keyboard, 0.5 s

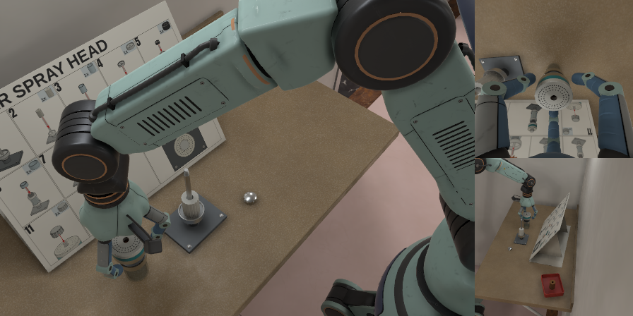R -170 693 367, 0 100 0, -97 0 -25, 66, tips 0 -41 146, 35 20 147, -36 20 147. Base. Camera 790, 0 79 61, 100 0 0

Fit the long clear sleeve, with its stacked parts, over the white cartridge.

> d1 f48 x15 thumb 0 9 0 index -7 -4 0 middle 8 -4 0
